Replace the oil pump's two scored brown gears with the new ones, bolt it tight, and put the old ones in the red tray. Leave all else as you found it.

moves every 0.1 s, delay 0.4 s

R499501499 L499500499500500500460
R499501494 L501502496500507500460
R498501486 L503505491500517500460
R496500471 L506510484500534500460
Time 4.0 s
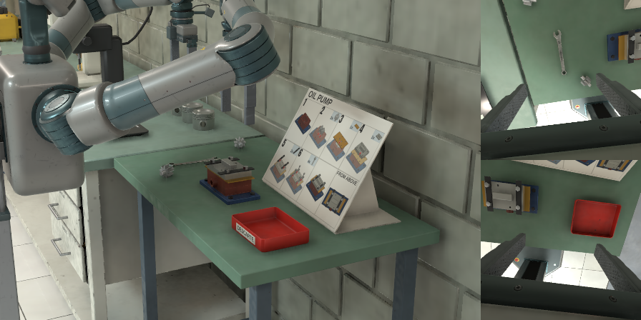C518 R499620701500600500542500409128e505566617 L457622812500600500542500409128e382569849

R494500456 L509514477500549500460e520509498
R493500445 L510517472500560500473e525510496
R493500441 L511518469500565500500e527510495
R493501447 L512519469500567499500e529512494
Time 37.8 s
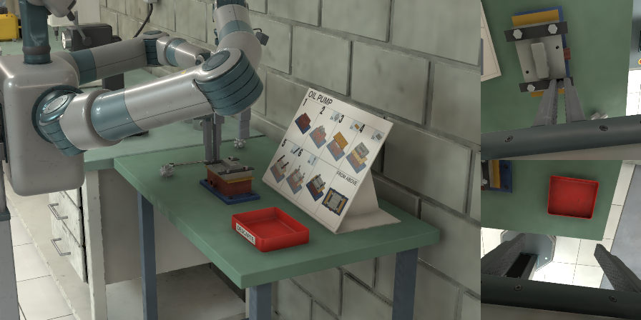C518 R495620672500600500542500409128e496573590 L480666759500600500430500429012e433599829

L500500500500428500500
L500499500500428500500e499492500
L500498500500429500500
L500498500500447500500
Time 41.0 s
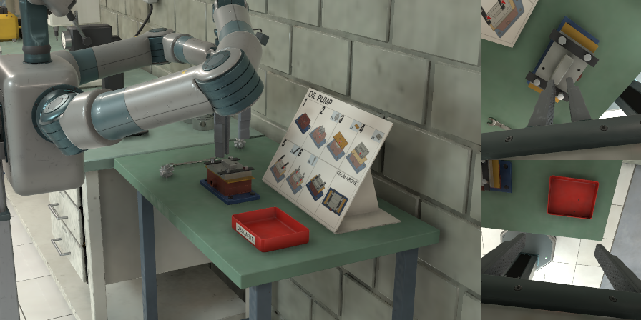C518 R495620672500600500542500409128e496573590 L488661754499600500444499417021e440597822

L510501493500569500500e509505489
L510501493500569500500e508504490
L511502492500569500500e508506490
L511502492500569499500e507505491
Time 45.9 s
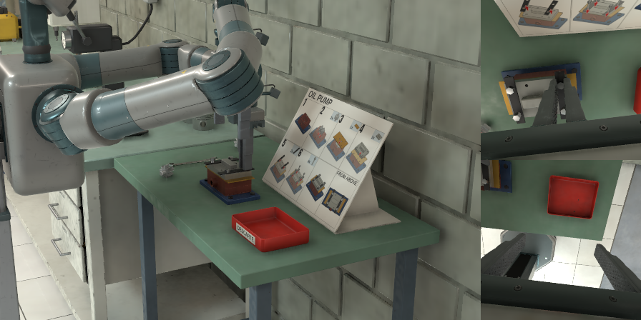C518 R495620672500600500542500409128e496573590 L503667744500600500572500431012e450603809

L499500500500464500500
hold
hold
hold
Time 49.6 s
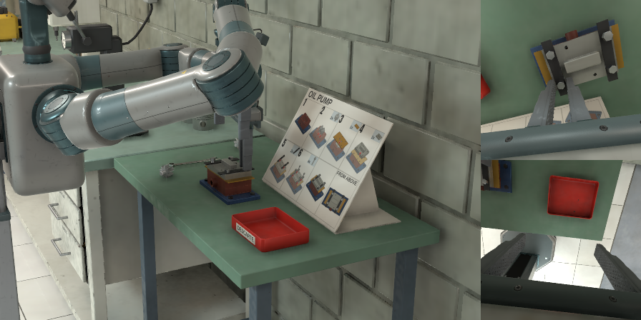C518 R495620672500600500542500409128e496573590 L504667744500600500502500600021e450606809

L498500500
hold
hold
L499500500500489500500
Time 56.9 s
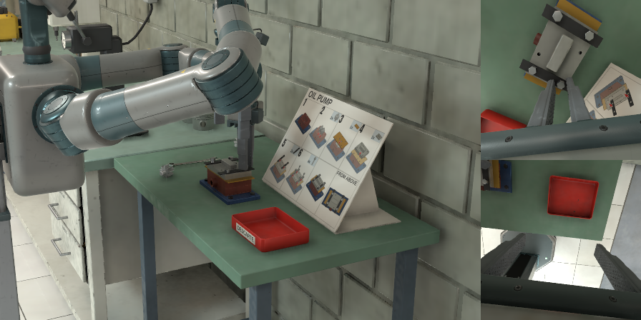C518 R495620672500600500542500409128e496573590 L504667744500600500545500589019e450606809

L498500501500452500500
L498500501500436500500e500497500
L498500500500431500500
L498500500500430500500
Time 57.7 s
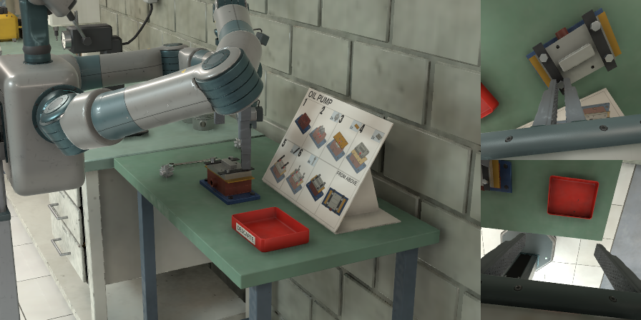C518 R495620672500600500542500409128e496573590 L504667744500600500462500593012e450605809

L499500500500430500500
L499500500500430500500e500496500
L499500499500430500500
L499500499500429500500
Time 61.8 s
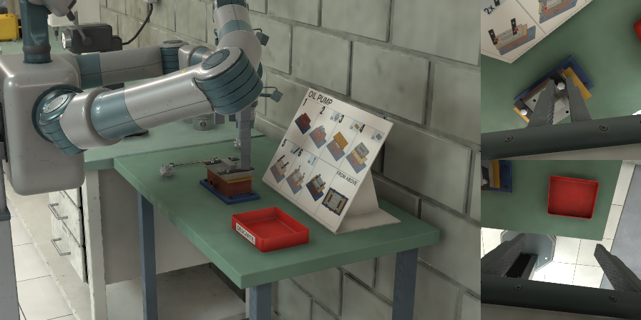C518 R495620672500600500542500409128e496572590 L504666744499600500474500403021e450604809

L499500501500572500500
L499501501499572500500e500501500
L499501500500573500500
L499500500500573500500
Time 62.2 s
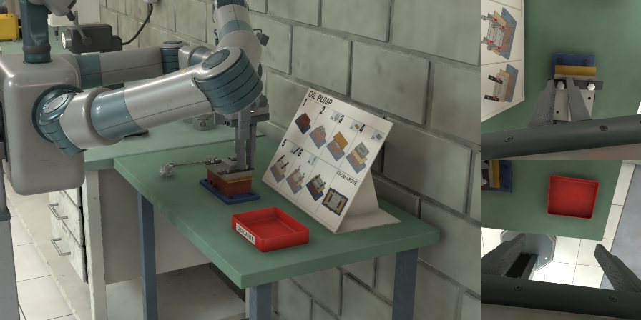C518 R495620672500600500542500409128e496573590 L504666744500600501406500466021e450604809

L499500500500573499500
L499500500499573500500e499501502
L499501501499573500500
L499500501500572500500
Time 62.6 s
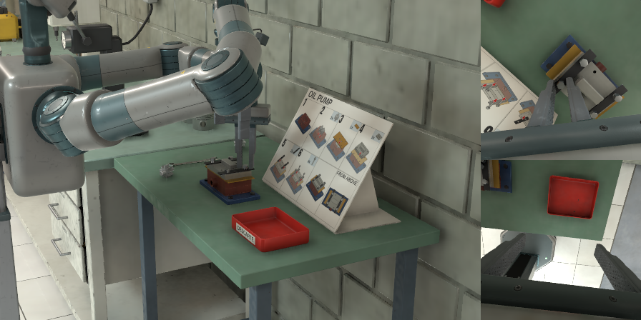C518 R495620672500600500542500409128e495573590 L504667744500600500408500539021e450605809

L498502500500570499500
L499501500500563499500
L499500500500550500500
L499500501500531500500
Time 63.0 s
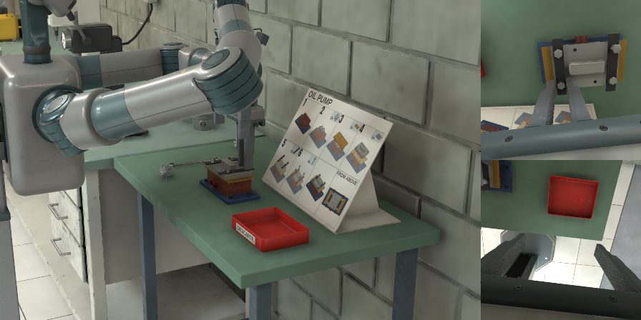C518 R495619672500600500542500409128e496572589 L504666744500600500469500595021e450605809

L498500500500514500479
hold
hold
hold
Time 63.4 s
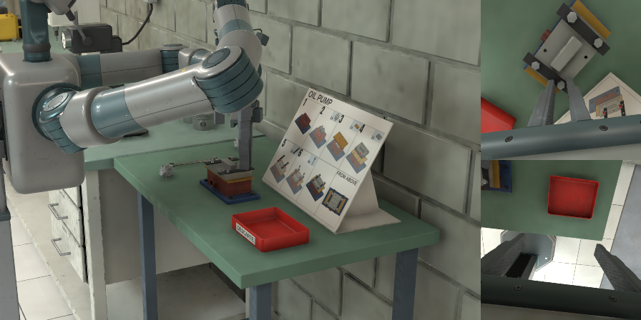C518 R495620672500600500542500409128e496572589 L504666744500600500538500592021e450606809

L499500500500491500500e499497501
L499500500500470500500
L499500500500449500500
L499500500500435500500e499498501
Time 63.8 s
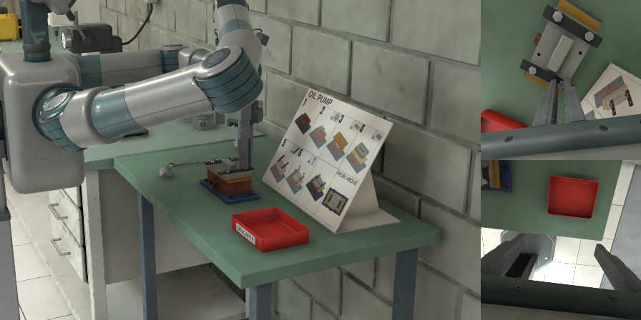C518 R495620672500600500542500409128e496572589 L504666744500600500544500590012e450606809

L499500500500431500500
L499500500500430500500
L499500500500430500500e499497501
L499500500500429500500
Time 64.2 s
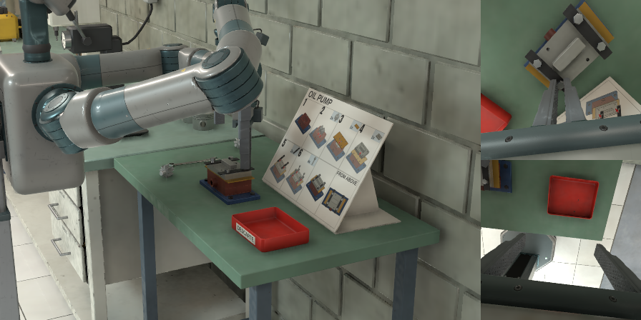C518 R495620672500600500542500409128e496572590 L504666744500600500499500600012e450606809

L499500500500429500500
L499500500500429500500
L499500500500430500500e499496501
L499500500500429500500
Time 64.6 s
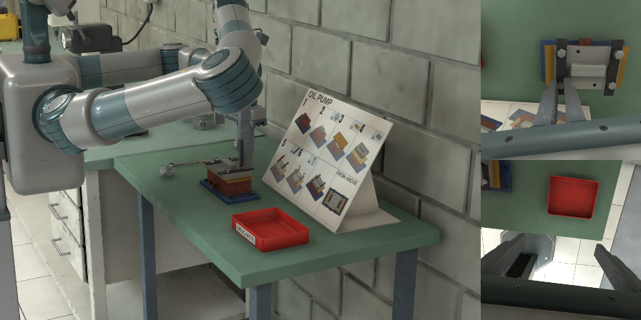C518 R495620672500600500542500409128e496573590 L504666744500600500419500559012e450605809

L499500500500429500500
L499500500500429500500
L499500500500430500500e500498500
L499500500500430500500
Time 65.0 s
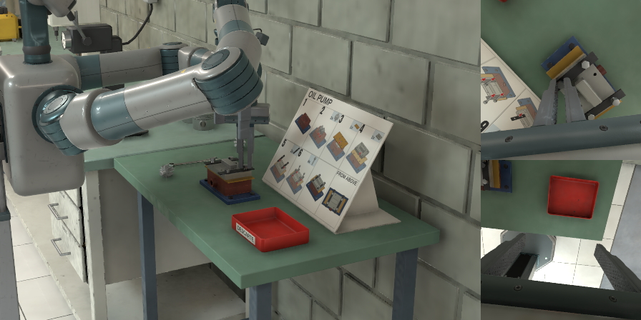C518 R495620672500600500542500409128e496573590 L503666744500600500401500490012e450604809

L499500500500429500500
L499500500500429500500e501496498
L499500500500429500500
L499500500500430500500
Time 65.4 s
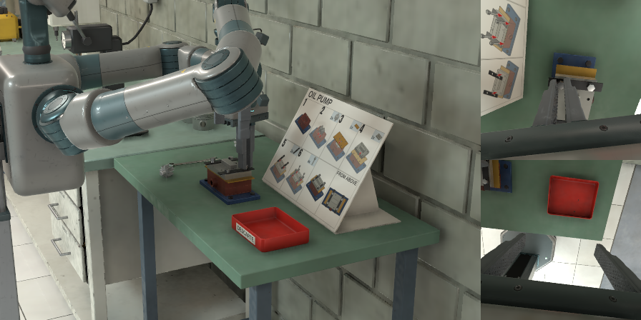C518 R495620672500600500542500409128e496572590 L503666744500600500440500420012e450604809

L499500500500430500500e499495501
L499500500500429500500
L499500500500429500500
L499500500500429500500
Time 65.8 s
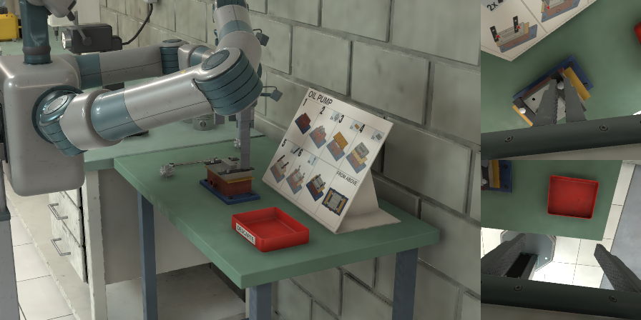C518 R495620672500600500542500409128e496573590 L503666744500600500519500402012e450603809

L499500500500430500500e499496501
L499500501500435500500
L499500501500455500500
L499500501500476500500
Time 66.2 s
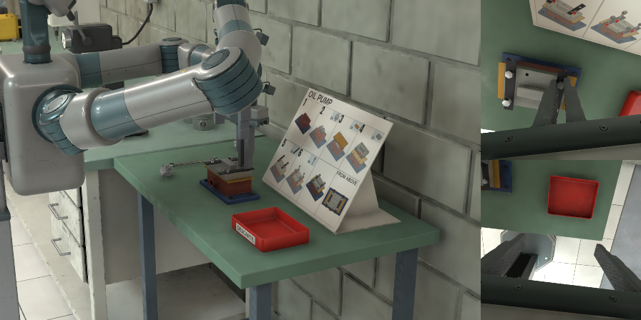C518 R495620672500600500542500409128e496573590 L503666744500600500590500457012e450602809

hold
hold
hold
L499500501500500500510
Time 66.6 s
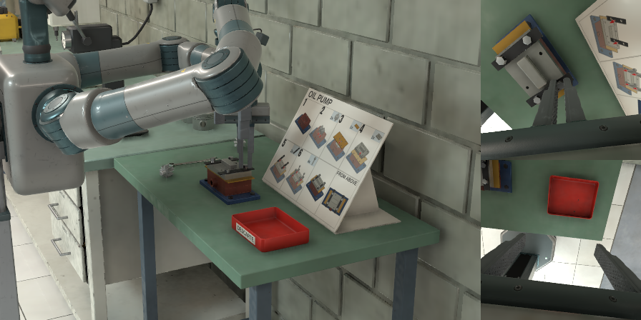C518 R495620672500600500542500409128e496573590 L503666744500600500600500506012e449601809

L499500501500500500509
L499500500500501500500
L499501500500515500500
L499501500500538500500
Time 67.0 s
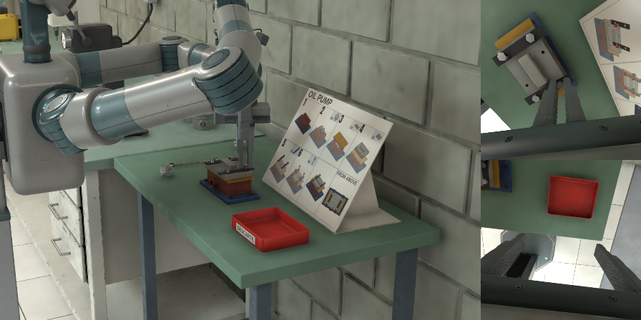C518 R495620672500600500542500409128e496573590 L504666744500600500600500507021e449601809

L498501500500559500500e500502500
L498500500500569500500
L498500500500572500500
L499500500500573500500
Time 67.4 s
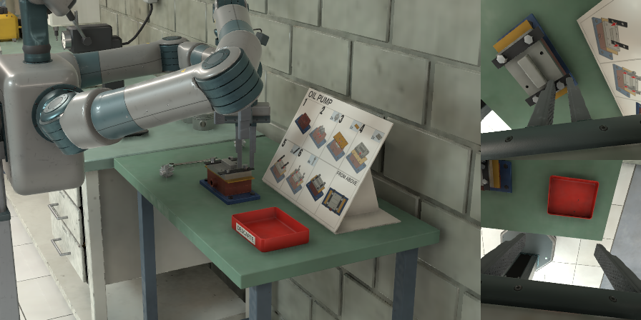C518 R495620672500600500542500409128e496573590 L504666744500600500600500491021e449601809

L499501500500573500500e500503500
L499501501500573500500
L499501501500572500500
L499500500500572500500e499501501
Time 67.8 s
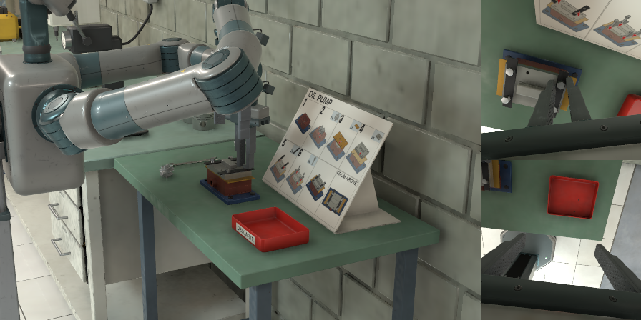C518 R495620672500600500542500409128e496573590 L503666744499600500561500421021e450602809

L499500500500573500500
L499500500500573500500
L499500500500573500500e500501500
L499501500500572500500
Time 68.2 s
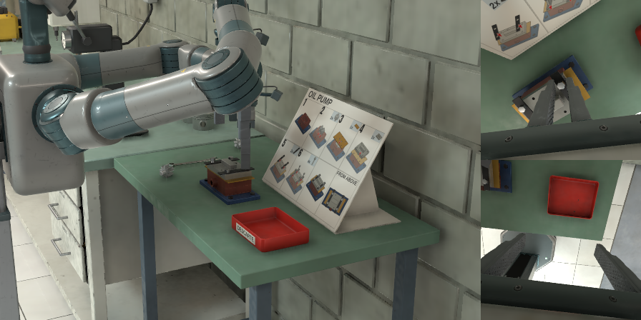C518 R495620672500600500542500409128e496573590 L504666744500600500481500402021e450604809

L499501500499573500500
L498501500500573500500
L499500501500573500500e499499501
L499500501500572499500
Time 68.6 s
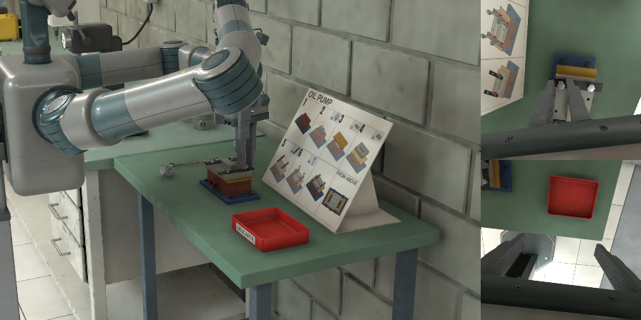C518 R495620672500600500542500409128e496573590 L504666744500600501408500460021e450604809

L499500501500572499500
L499500500499573500500
L499501500500573500500e500500500
L499501500500573500500
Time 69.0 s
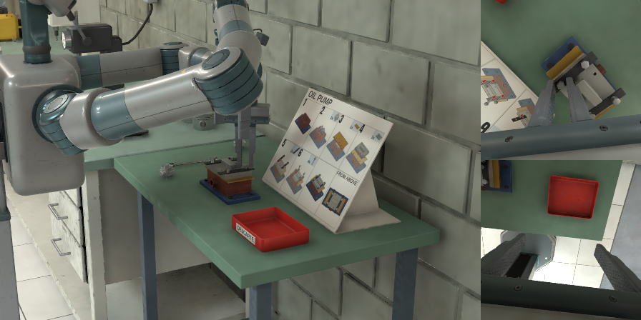C518 R495620672500600500542500409128e496573590 L504666744500600501410500543021e450604809

L499500500500572500500
L498500500500569500500
L499501501499562500500
L499501501499547500500
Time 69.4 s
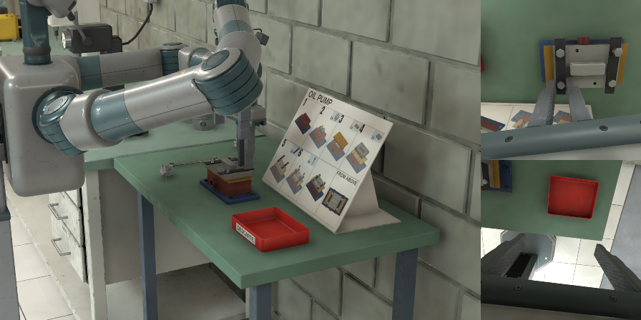C518 R495620672500600500542500409128e496573590 L504666744500600500473500596021e450605809

L499501501500527500500
L499500500500511500479
hold
hold
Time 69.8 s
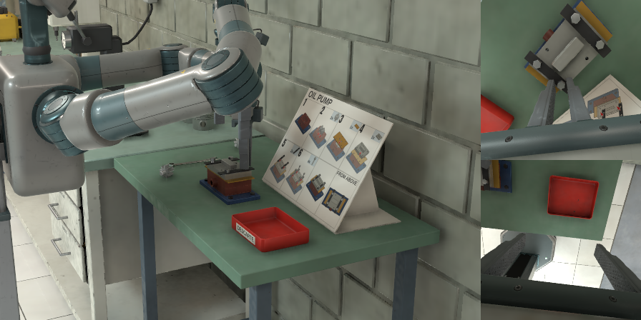C518 R495620672500600500542500409128e496573590 L504666744500600500540500592021e450606809

hold
L499500500500487499500e500496500
L499500500500465499500
L499500500500444499500
L499500500500433500500e500498500
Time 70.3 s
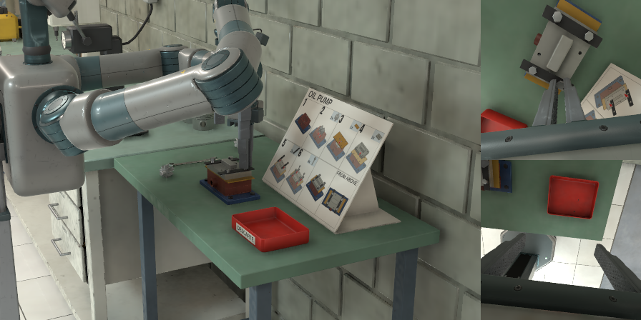C518 R495620672500600500542500409128e496573590 L504666744500600500545500589012e450607809

L499500500500430500500
L499500500500429500500
L499500500500429500500e499496501
L499500500500429500500
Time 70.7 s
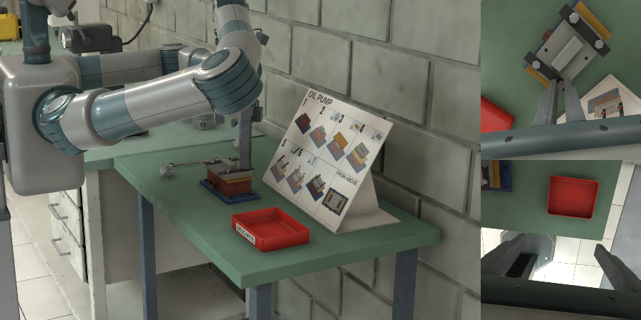C518 R495620672500600500542500409128e496573590 L504666744500600500494500600012e450606809

L499500500500429500500
L499500500500429500500
L499500500500429500500e500498500
L499500500500429500500
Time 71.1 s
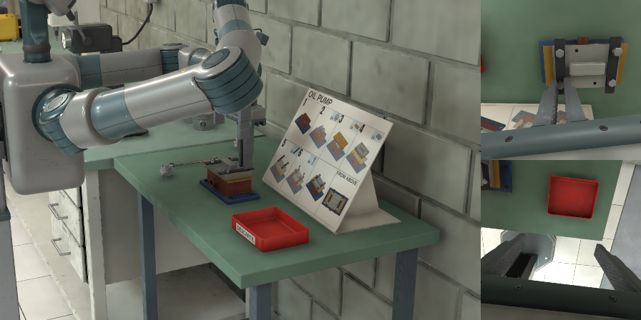C518 R495620672500600500542500409128e496573590 L504666744500600500422500563012e450605809

L499500500500429500500
L499500500500429500500e501496498
L499500500500429500500
L499500500500429500500
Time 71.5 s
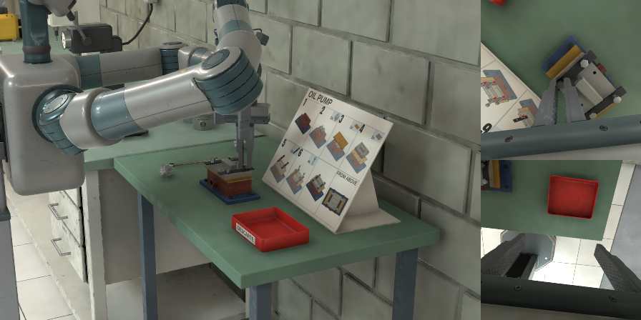C518 R495620672500600500542500409128e496572590 L503666744500600500401500484012e450604809

L499500500500429500500e501496498
L499500500500429500500
L499500500500429500500
L499500500500429500500
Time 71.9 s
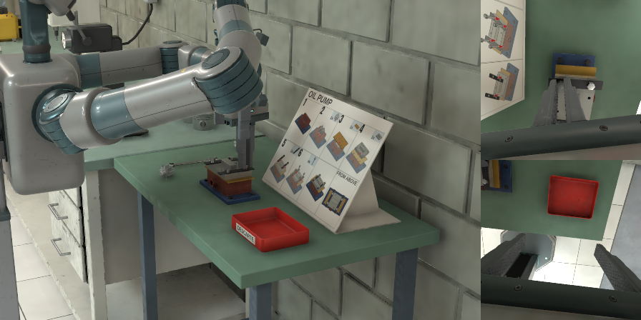C518 R495620672500600500542500409128e496573590 L503666744500600500445500416012e450604809

L499499500500429500500e499495501
L499498500500429500500
L499497500500442500500
L499498500500464500500
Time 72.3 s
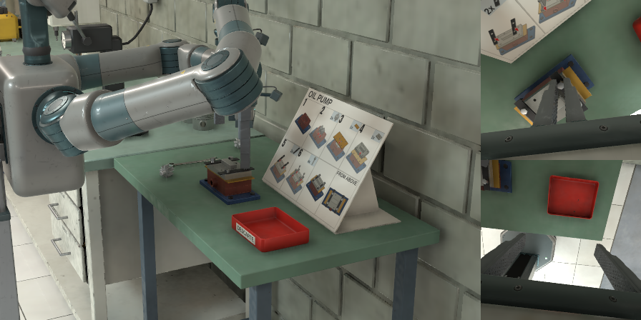C518 R495620672500600500542500409128e496573590 L503666744500600500525500403012e450603809

hold
hold
hold
hold
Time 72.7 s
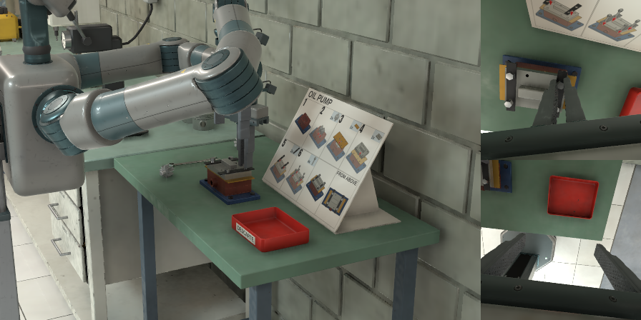C518 R495620672500600500542500409128e496573590 L503665744500600500579500439012e450601809

L499501501500500500510
L499501501500500500509
hold
hold
hold
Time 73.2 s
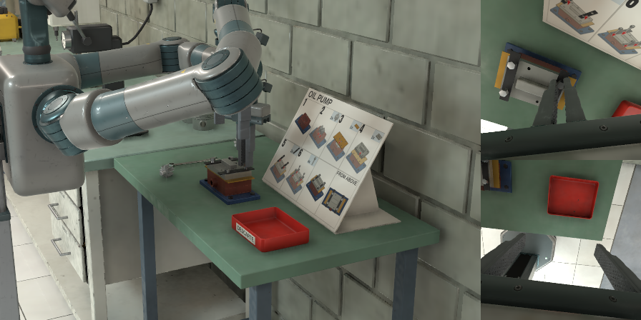C518 R495620672500600500542500409128e496573590 L504665744500600500584500445021e450601809

hold
L498495500
L498490500500502500500
L497488499500514499500
L496490499500530500500
L494494498500547500500e499497501
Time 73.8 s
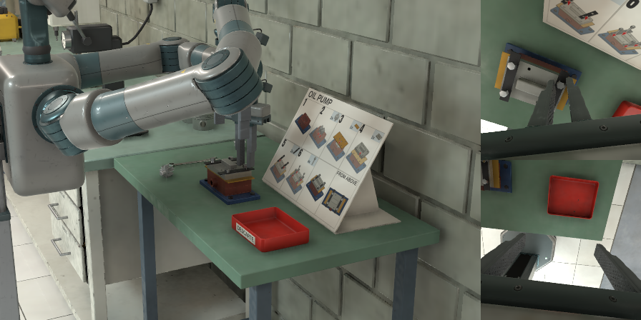C518 R495620672500600500542500409128e496573590 L504665744499600500584501445021e450601809

L494497498500559500500e500499500
L493499497499566500500e499502502
L493501497500569500500e500502500
L492501498500569500500
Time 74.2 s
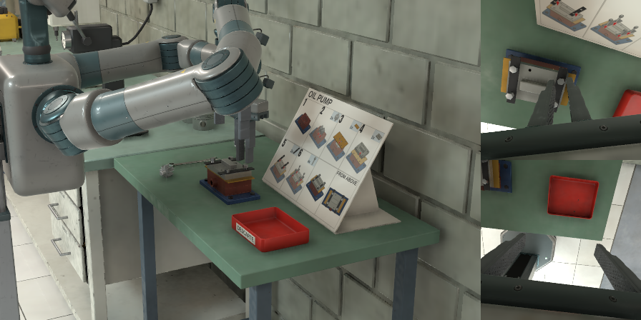C518 R495620672500600500542500409128e496573590 L502661743500600500558500419021e449600809

L492502498500569500500
L492501497500569500500
L492502497500569500500
L492502497500569500500e501503499
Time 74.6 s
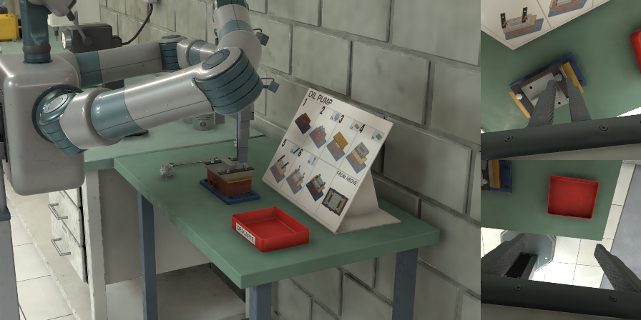C518 R495620672500600500542500409128e496573590 L501661743500600500492500400021e449600809

L493501497500569500500e500501500
L493501497500569500500e500500500
L493501497500570500500
L492502497500570500500
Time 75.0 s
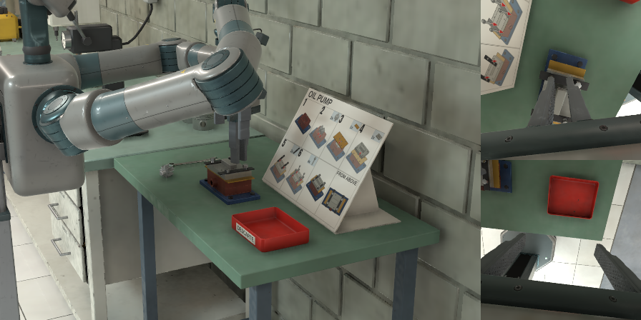C518 R495620672500600500542500409128e496573590 L498661741500600500422500437021e449602810

L492502498499569500500
L492502498499569500500
L493501498500569500500e499504502
L493501497500569499500e500501500
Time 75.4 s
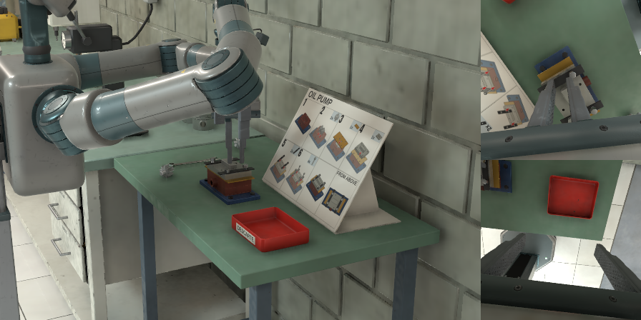C518 R495620672500600500542500409128e496573590 L496662740500600501401500514021e449603810

L493501497500569499500
L492502497500569500500
L493502497500569500500
L493503497500568500500
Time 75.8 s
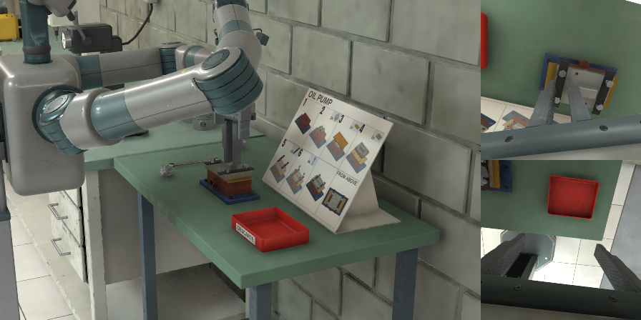C518 R495620672500600500542500409128e496573590 L494662739500600500450500587021e449605810

L494505498500563500500e500502500
L495510498500544500500
L496514499500523500500
L497513499
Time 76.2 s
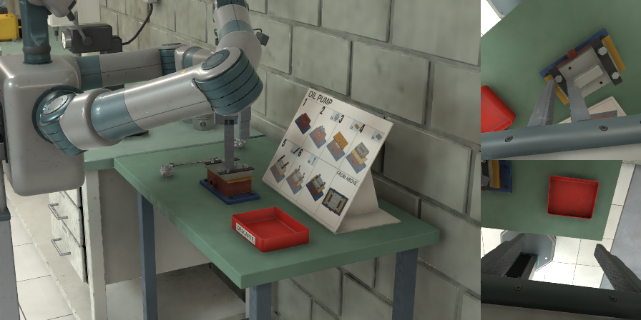C518 R495620672500600500542500409128e496573590 L492663738500600500519500598021e449606810

L498509500
hold
hold
hold
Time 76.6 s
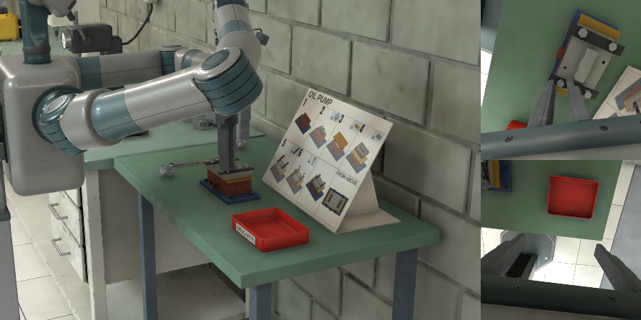C518 R495620672500600500542500409128e496573590 L491667738500600500555500583021e449608810

L499500500499500500479
hold
hold
L499500500500500500500
L499500500500496500500
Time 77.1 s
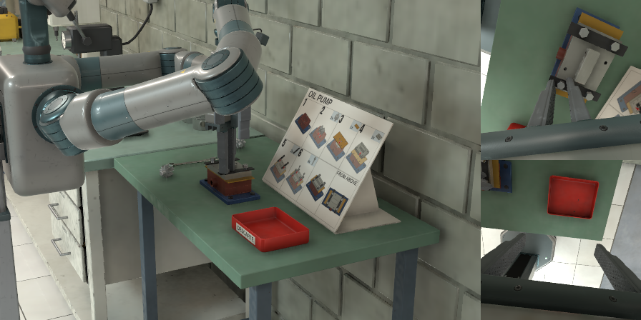C518 R495620672500600500542500409128e496573590 L491667738500600500555500584021e449609811

L499500500500477500500
L499500500500455500500
L499500500500438500500
L499500500500432500500
